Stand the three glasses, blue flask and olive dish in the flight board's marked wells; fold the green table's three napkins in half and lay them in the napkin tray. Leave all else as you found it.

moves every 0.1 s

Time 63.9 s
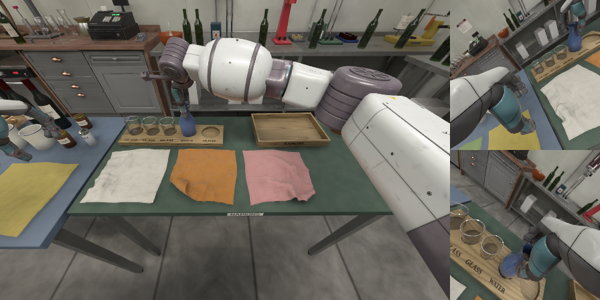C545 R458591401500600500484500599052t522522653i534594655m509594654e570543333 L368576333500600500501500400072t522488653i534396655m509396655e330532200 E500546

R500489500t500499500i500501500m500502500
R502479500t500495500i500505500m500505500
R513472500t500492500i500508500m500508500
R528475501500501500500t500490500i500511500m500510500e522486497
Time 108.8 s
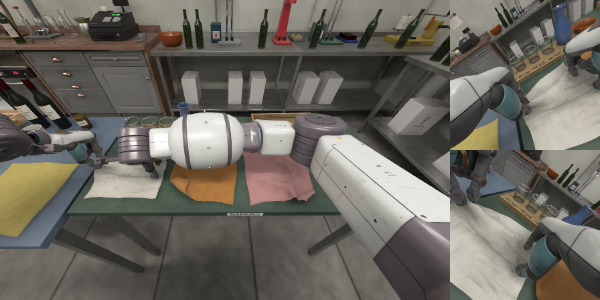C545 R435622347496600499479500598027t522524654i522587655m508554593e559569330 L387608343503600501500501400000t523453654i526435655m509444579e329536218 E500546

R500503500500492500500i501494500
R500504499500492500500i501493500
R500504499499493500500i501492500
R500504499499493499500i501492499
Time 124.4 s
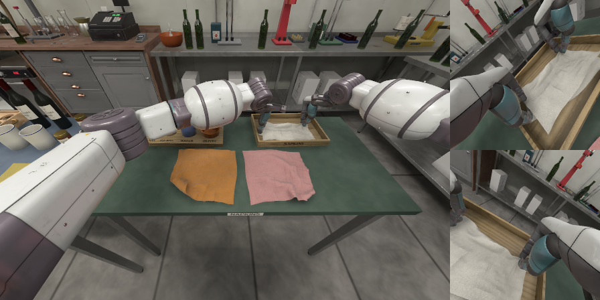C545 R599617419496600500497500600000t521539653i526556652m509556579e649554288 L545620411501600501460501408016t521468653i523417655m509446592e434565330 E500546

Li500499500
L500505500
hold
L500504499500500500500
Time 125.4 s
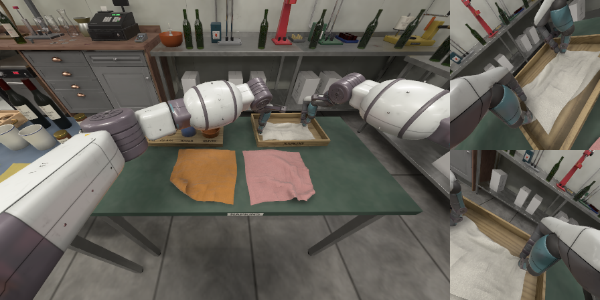C545 R599617419496600500497500600000t521539653i526556652m509556579e648554287 L545620410501600501460502408017t521468653i523416655m509446592e433565329 E500546

L500503503499497500500t500513500i498485499
L500503504500496500500t500517500i498481499
L499503503500497500500t501520499i499481499
L500503502500497501500t501519499i500485499
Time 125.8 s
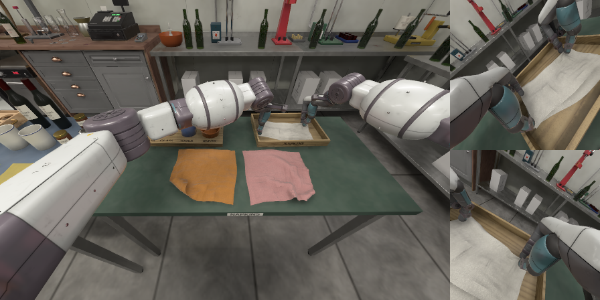C545 R599618419496600500497500600000t521539653i526556652m509556579e648554287 L545620412501600501465501406046t522486652i521394653m509446592e435565329 E500546

L500503503500497500500t501515499i501499501
L501502503500496500500t500504501i501505502
L499502504500496500500t500484501i501517501m500500498
L499503504500497500500t501467498i503529498m500500496
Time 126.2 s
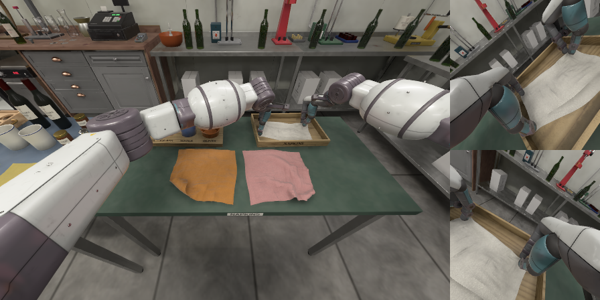C545 R599617419496600500497500600000t521539653i526556652m509556579e648554287 L545620413501600501469501405043t522487653i522401655m509446591e436565329 E500546

L499504504500497500500t503457493i505539493
L500504504500496501500t502466493i504529493m500500496
L500502503500496501500t501482496i502515496m500500496
L501500503500497500500t499498501i499500502m500500496
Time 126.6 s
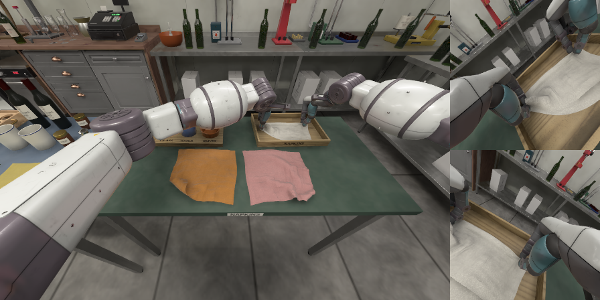C545 R599618419496600500497500600000t521539653i526556652m509556579e648554287 L545621414500600501474501404000t524452648i526432649m509446586e438566329 E500546

L500500502500498500500t498505503i498494504m500500496
L500501501t498506503i498493503m500500496
Li499494503m500500496
Lt499504502m500499497
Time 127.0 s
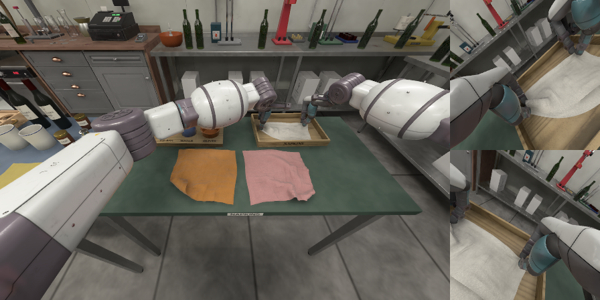C545 R599617419496600500497500600000t521539653i526556652m509556579e648554287 L545620415501600501475501403000t522457651i524428652m509446581e439566330 E500546

Li499496502m500499500
Lm500500503
L499503501t500504501i499495501m500500502
L499502501t500508501i499491501m500501506
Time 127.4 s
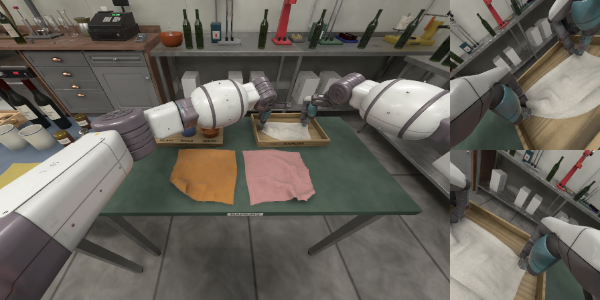C545 R599618419496600500497500600000t521539653i526556652m509556579e648554287 L545620415501600501475501403003t522459652i524426653m509445583e439565330 E500546

L499501500t500513501i498487501m500500506
L500500500t499513501i498487501
L500499500t500510501i499490501m500500503
L500497500i499493501m499500503
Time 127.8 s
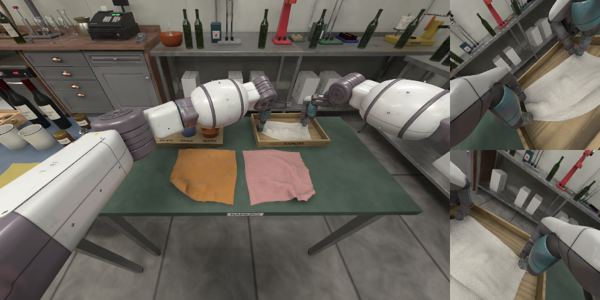C545 R599618419496600500497500600000t521539653i526556652m509556579e648554287 L545620415500600501475501403023t521472653i522412654m509446589e439565330 E500546

L500494500t500501500i499495501
L500490500i499500500m500500503
L500487500i500502500
L500485500
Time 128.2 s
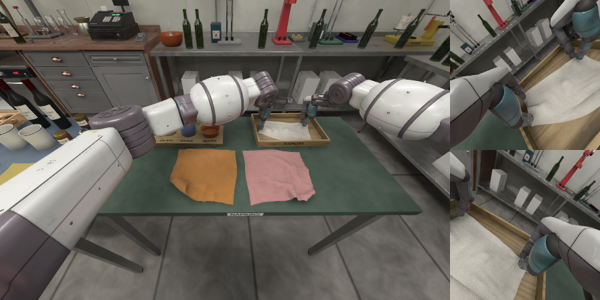C545 R599618419496600500497500600000t521539653i526556652m509556579e648554287 L545615415500600501475501403024t521473653i522410655m509446592e439564330 E500546

L500487500i500502500
L500491500
L500496500
hold
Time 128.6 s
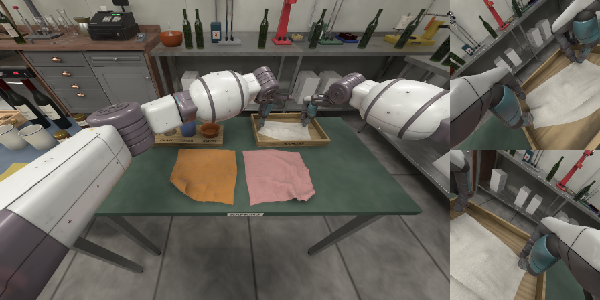C545 R599618419496600500497500600000t521539653i526556652m509556579e648554287 L545612415500600501475501403024t521473653i522411655m509446592e438562330 E500546

hold
Ri501493497
Rt501507498i500500499m500499503
Rt500501499i498514502m500498509
Rt500496500i496526503m500499508
Rt500494501i497523502m500499510
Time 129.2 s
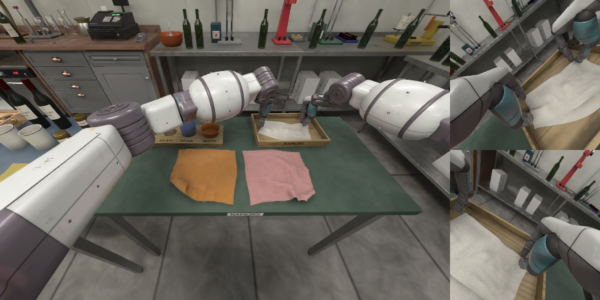C545 R599618419496600500497500600001t521540652i525569654m509554586e648554287 L545612415500600501475501403024t521473653i522411655m509446592e438562330 E500546

Rt500495501i498512500
Ri500503500
hold
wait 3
R500500501
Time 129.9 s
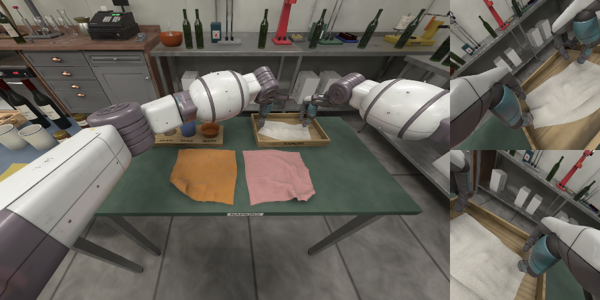C545 R599618419496600500497500600012t521535653i523582655m509554592e648554287 L545612415500600501475501403024t521473653i522411655m509446592e438562330 E500546

R500500503
R500499506
R500499508
R500497508
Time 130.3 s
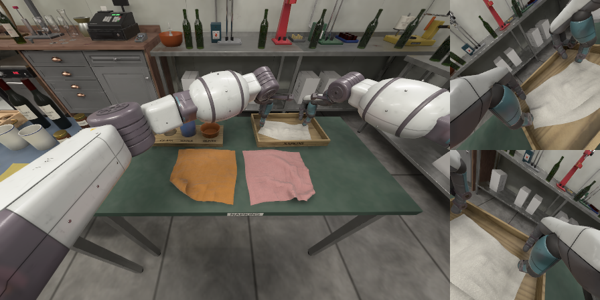C545 R599617420496600500497500600012t521535653i523581655m509554592e647555289 L545612415500600501475501403024t521473653i522411655m509446592e438562330 E500546

R500496507
R500496505
L500499500
hold
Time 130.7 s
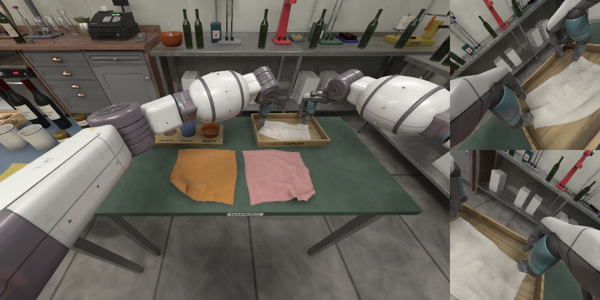C545 R599616423496600500497500600012t521535653i523581655m509554592e646554290 L545612415500600501475501403024t521473653i522411655m509446592e439562330 E500546

hold
R500490500t500498501i499501500 L500491500t500499500i500503500
R498480499t500495500i499505499e502490500 L498480499t500495500i501506500e496488502
R490472493499500500500t500492500i499508500e503486499 L491472491499499500500t500492500i501509500e487484502
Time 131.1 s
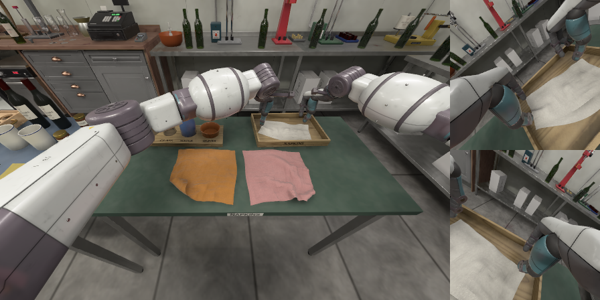C545 R598612423496600500497500600015t521533653i523583655m509554592e646553290 L545608415500600501475501403021t521471653i522414655m509446592e438560330 E500546

R479473485t500490500i499510500e503488498 L482473482498498500500t500489500i501506500e477487500
R467482478498500499500t500489500i499511500e503493498 L471483472497498500500t500491500i501506500e465494496
R458492474498501499500t500491500i499509500e502496498 L464495464496498501500t500497500i501505500
R454500471497501500500e499499502 L460504460495497501500i500502500
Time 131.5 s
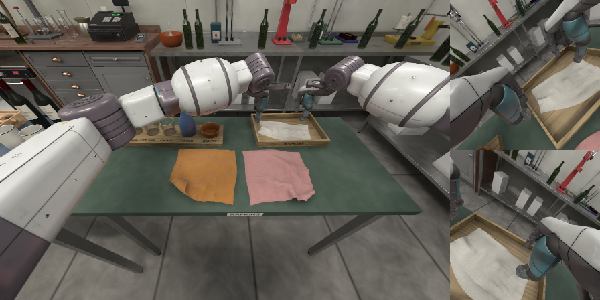C545 R587605415497600498498501600034t521521653i521596655m509554592e647549290 L535601404500600498478498403006t522461653i524422655m509446593e425557329 E500546

R454501471496501500500i500502500e497499504 L460504460495497501500t500493498i501509498m500500499
R455501470496501500500 L460503460494497501500t500499500i500501500m500500501
R454500470497501499500 L460502460494498501500t500498499i500503499m499500500
R454500470497501499500 L459503460494498501500t501492498i501509497m500500497
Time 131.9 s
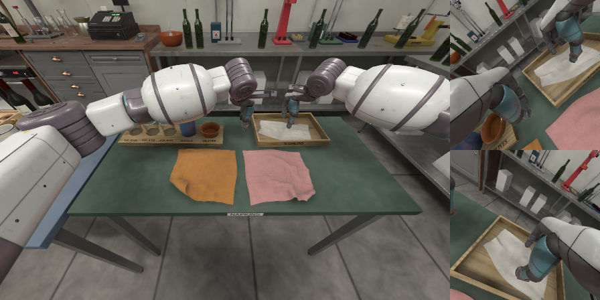C545 R568605402497600495500505600037t521518653i521598655m509554592e646549291 L519602387500600492482492402002t521459653i524426654m509446593e407559324 E500546

R453500471497501500500e490500511 L459503460495497502500t500501501i500498501m499500500e460500483
R454501471496501500500e489499513 L460503460494497502500m500500501e461498482
R455501470496501499500e487499515 L460502460494497501500i499493502e461498480
R454501470e485501516 L460503460494497501500e461500478
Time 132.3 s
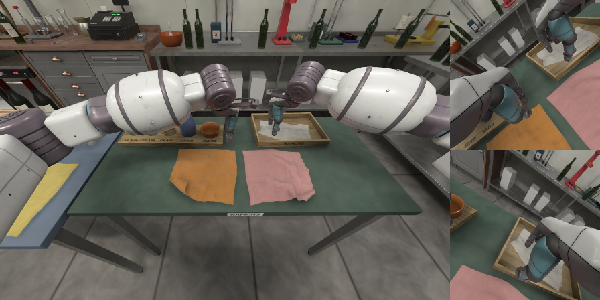C545 R552605391498600492501509600037t521518653i521598655m509554592e642550296 L505603372499599487485487402002t521458653i524426655m508446592e390559316 E500546

R454500471497501500500e483502517 L459503460495497501500e463499476
R454499471496501500500e480502519 L460503460495498501500
R455500470496501499500e478503520 L460503460494498501500
R454501470497501499500e476502521 L460503460494497501500
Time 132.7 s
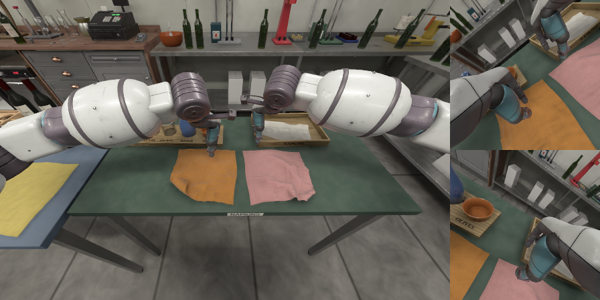C545 R531605377498599487503513599037t521518653i521598655m509554592e634551303 L487604353499598480489480403004t521459654i524425655m508446593e374559305 E500546

R454502470497501499500e474503522 L460503460494497502500
R455503471497500499500e472504522 L460506460495497502500
R457508472497500499500e470507521 L462511462495498501500
R464520477497501500500e474512516 L468522468495498501500
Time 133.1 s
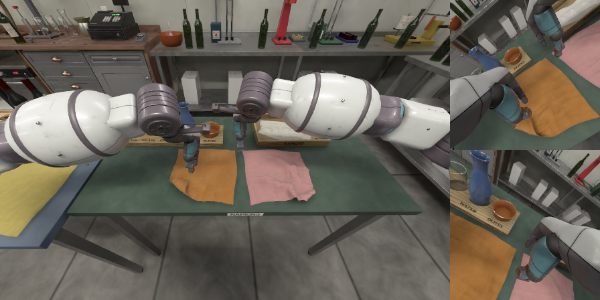C545 R512606365499599484504516599037t521518653i521598655m509554592e623552312 L471606337499597474494474404004t521459654i524425655m508446593e360558291 E500546

R473531483e480517510 L476532476
R486533491 L487534487497499500500
R495526496 L495526496
R499514499 L500514499
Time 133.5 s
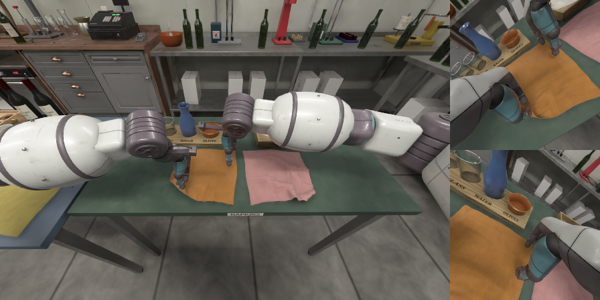C545 R505618360499598482505518598037t521518653i521598655m509554592e617559314 L464618330499596470495470405004t521459654i524425655m508446593e354562282 E500546

hold
R500499500500500500500 L500500500
hold
hold
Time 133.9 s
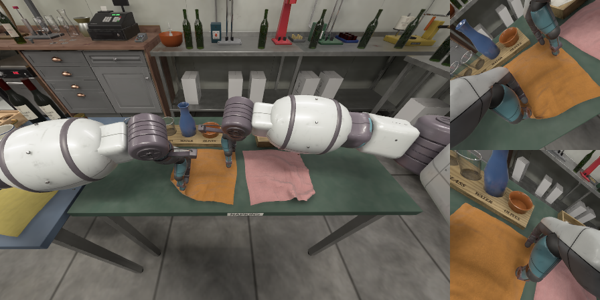C545 R505619360499598482505518598037t521518653i521598655m509554592e617560314 L464620330499596470495470405004t521459654i524425655m508446593e354562282 E500546

hold
L500500499
R501502500 L500501498
R500503500 L501502497
R500503500 L501503498
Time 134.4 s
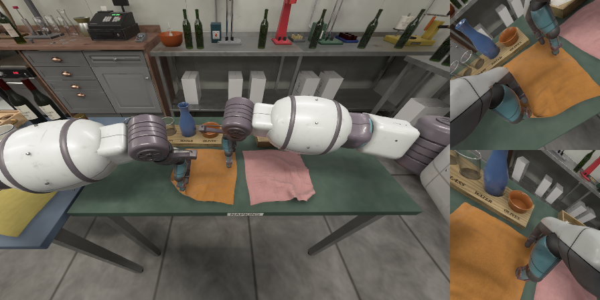C545 R505620360499598482505518598037t521518653i521598655m509554592e617560314 L464620329499596470495470405004t521459654i524425655m508446593e354563282 E500546

R500503500 L500503500
L500503500
R500503500
hold
Ri500501500
hold
Li500498501
Ri500502500
hold
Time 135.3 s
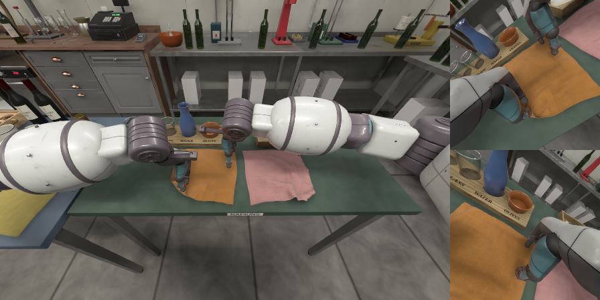C545 R505620360499599483505517598037t521518653i521597654m509554592e617561314 L464620330499596471495471404003t521459654i524426655m508446593e354563282 E500546

L497503497i499497500
R500503500 L493502493
L488502488
L484502486
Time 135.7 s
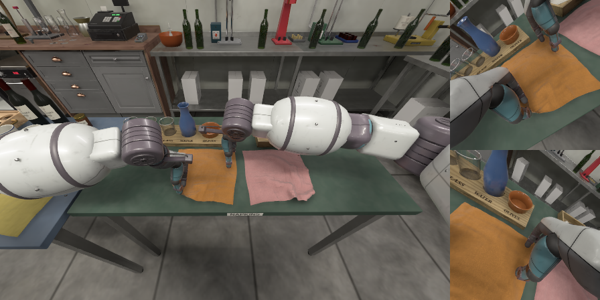C545 R505620360499599483505517598037t521518653i522597654m509554592e617561314 L461620326499596471495471404004t521459654i524424655m508446593e352562279 E500546

R500502500 L482502485
L482502484
Ri499503501 L483502484
L483502484
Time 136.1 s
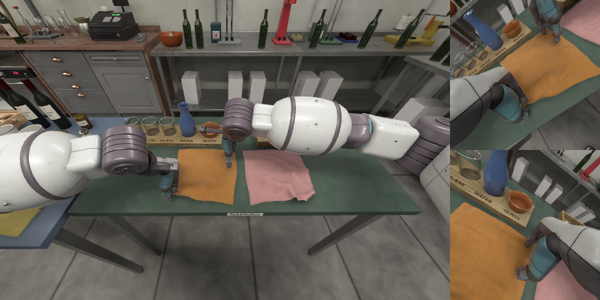C545 R505620360499599483505517598037t521518653i521597655m509554592e617561314 L455620320499596471495471404004t521459654i524424655m508446593e346560270 E500546

R500503500 L483502485
R500503500i500503500 L484502485
L489503489
L494503494i500500501
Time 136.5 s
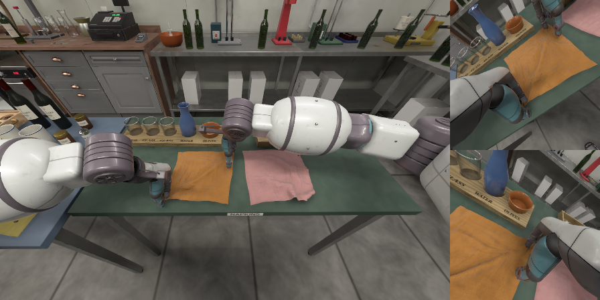C545 R505620360499599483505517598037t521518653i521597655m509554592e617561314 L450620315499596471495471404005t521459654i523423655m508446593e341558262 E500546

Ri500503500
Li500502500
hold
R500498500500500500500i500504500 L498499499500500501500t500502500i499499499
R500489499502500500500 L498490498502499501500t500506500i499495499
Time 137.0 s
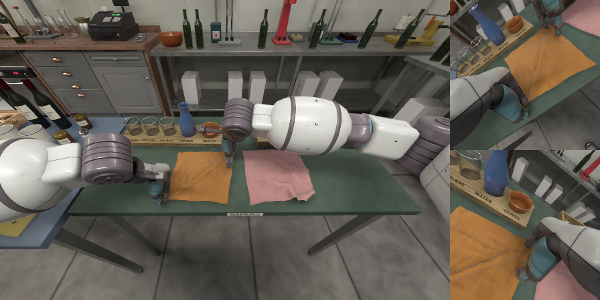C545 R505620360499599483505517598038t521518653i521598655m509554592e617560314 L450620315499596471495471404005t521460654i523423655m508446593e341557262 E500546

R500479497504500500500i500502500 L500480504505499500500t500509500i498490499
R499471492506500500500i500498500 L501472512507500499500t500511500i499489500
R498476487506500500500 L503475525509500499500t500511500i499489500
R496488482506499500500e502494500 L504487539510499499500t500511500i499490500e506499513
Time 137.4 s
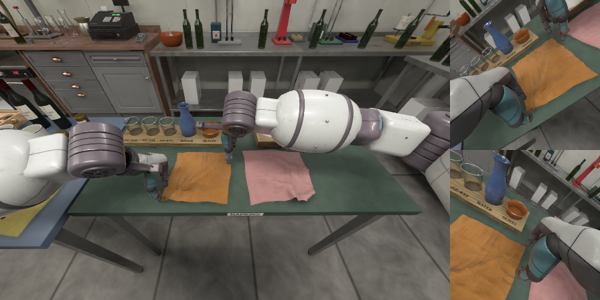C545 R505610357499600491505509599038t521518653i521599655m509554592e619557314 L450610320500598481495481402022t521472654i522412655m508446593e341555262 E500546

R495498479505499500500i500499500e501498500 L506498549510499499500t500510500i499491500e510504519
R495501478504500500500i500499500 L506501552510499499500i499494500e511507519
R496505479503500500500 L505505547509499499500e511510516
R496512482503500500500 L504512539508500499500e509511511
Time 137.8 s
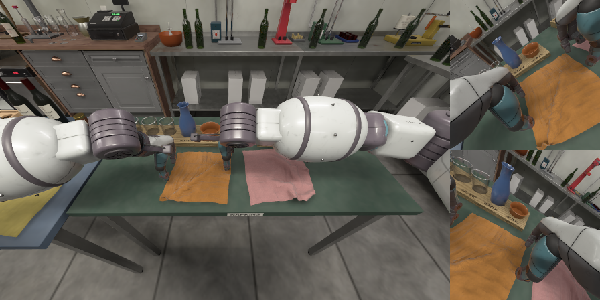C545 R503610349498600497504503600038t521518653i521598655m509554592e619557313 L452610340501600493497493400036t521481654i521403655m508446593e345557269 E500546

R498519487 L502519527506500500500e505511506
R499521493 L501521513504500500500
R500517498 L501517503
L500508500
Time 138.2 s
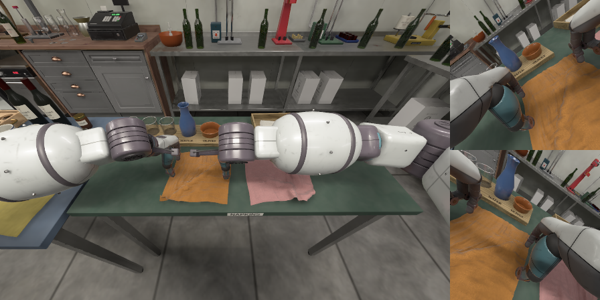C545 R502617345498600499504501600037t521518653i521598655m509554592e618562313 L453617348501600499496499400037t521481654i521403655m508446593e347561271 E500546

hold
hold
L500501500
hold
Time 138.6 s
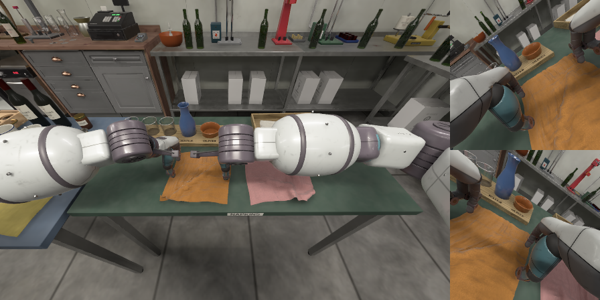C545 R502618345498600499504501600037t521518653i521598655m509554592e618562313 L453618348501600499496499400037t521481654i521403655m508446593e347561271 E500546

hold
L500501500
hold
hold
hold
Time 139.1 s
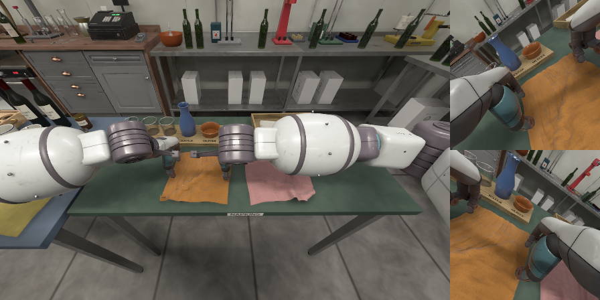C545 R502618345498600499504501600037t521518653i521598655m509554592e618562313 L453618348501600499496499400037t521481654i521403655m508446593e347562271 E500546

R498501499501501500500 L501500496500500499500
R495503497501502501500 L503500488500501498500
R494508495501503502500 L503504485501502498500
R496514497 L503511489501502498500
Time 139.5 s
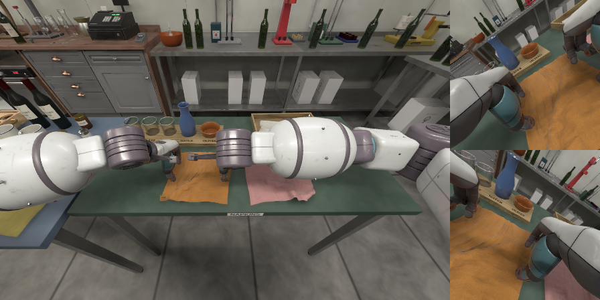C545 R501620344496600500507500600037t521518653i521598655m509554592e617564313 L454619344503600500495500400037t521481654i521403655m508446593e346562269 E500546

R498515498 L502514494
R499511500500501500500 L501511498
L500507500
R500506500t501500500 L500506501t501501500
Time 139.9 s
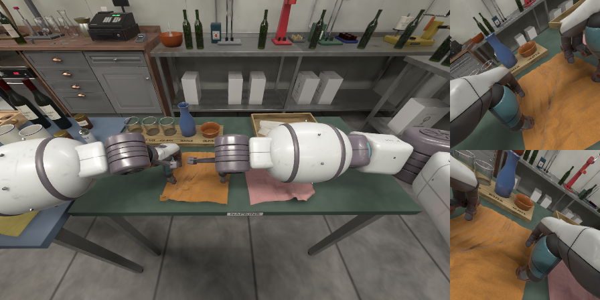C545 R500622345496600501508499600037t520518653i521598655m509554592e616567313 L454622343504600500494500400036t521481653i521402655m508446593e345563268 E500546

L499505501
R501505501
R501504500 L500504500i501500500
R500504500500500500500 Lt501501500
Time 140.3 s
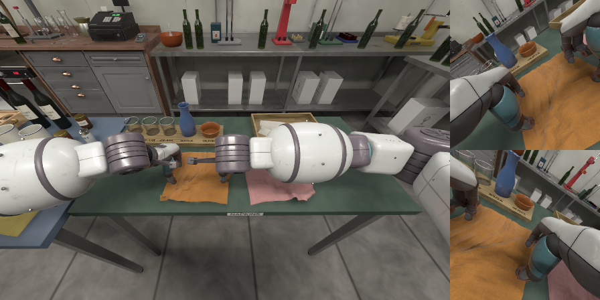C545 R500622344496600501508499600037t521518653i521598655m509554592e616567313 L454621343504600500494500400037t521481653i521402654m508446593e345563268 E500546

Rt501500500 L500504501
Rt502499501
hold
Lt501501500
R500504501i500499500
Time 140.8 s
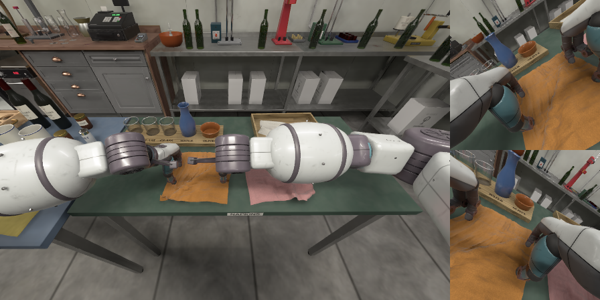C545 R500622344496600501508499600037t521519653i521598655m509554592e616567313 L454621343504600500494500400037t521482653i522403654m508446593e345563268 E500546

R500504501500499500500t501503500i500496500 L500504500499501500500t501497500i500503500
R500503500500497500500t501505500i500495500 L500503500499503500500t500495500i500504500
R500503500500495500500 L500503500499505500500
R500503500500494500500i501495500 L499504500500506500500t500496500i501505500
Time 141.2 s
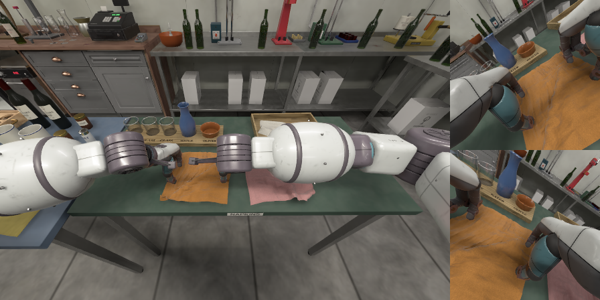C545 R500622344496600501504499600035t522520654i521597655m509554592e617566312 L454621343504600500491500400035t522479653i521403654m508446593e345563267 E500546

R500503501500494500500t500505500i501494500 L499504500500506500500t500496500
R501503501499494500500 L499503500500506500500i500505500
R501504501499494500500t499505500i501494500 L500503501500506500500t498496500i500504500
R501504500500494500500t499505499i501494500 L499504502499506500500i501504500
